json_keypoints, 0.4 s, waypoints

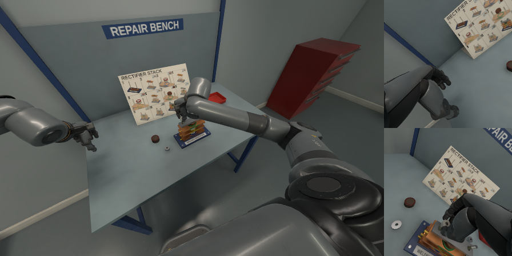R 584 -140 169, 0 3 -100, 98 21 1, 13, tips 16 29 123, 25 60 126, 6 58 124, -14 42 56. L 559 246 172, 1 -1 -100, -99 -13 -1, 53, tips 17 -11 123, 27 -81 125, 6 -81 124, -13 -40 66. Base. Head -20 47. Camera 125 -27 594, 64 -23 -73, -34 -94 0
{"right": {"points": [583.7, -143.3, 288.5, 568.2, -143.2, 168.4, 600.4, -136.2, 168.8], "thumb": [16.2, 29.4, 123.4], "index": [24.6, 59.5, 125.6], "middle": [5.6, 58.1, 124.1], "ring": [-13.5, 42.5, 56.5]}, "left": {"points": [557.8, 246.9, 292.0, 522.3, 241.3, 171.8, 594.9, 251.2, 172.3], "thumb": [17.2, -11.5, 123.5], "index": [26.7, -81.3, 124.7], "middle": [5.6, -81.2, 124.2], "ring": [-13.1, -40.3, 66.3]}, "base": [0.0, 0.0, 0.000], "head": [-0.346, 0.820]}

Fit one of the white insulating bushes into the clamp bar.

{"right": {"points": [583.7, -143.6, 273.2, 574.5, -142.1, 153.2, 594.1, -137.8, 153.4], "thumb": [18.1, 42.6, 119.9], "index": [23.6, 50.1, 122.4], "middle": [5.6, 53.7, 122.1], "ring": [-13.3, 41.7, 57.1]}, "left": {"points": [557.8, 246.8, 292.0, 522.3, 241.3, 171.8, 594.9, 251.1, 172.3], "thumb": [17.3, -11.0, 123.5], "index": [27.1, -81.8, 124.7], "middle": [5.6, -81.9, 124.2], "ring": [-13.3, -40.3, 65.9]}, "head": [-0.343, 0.820]}
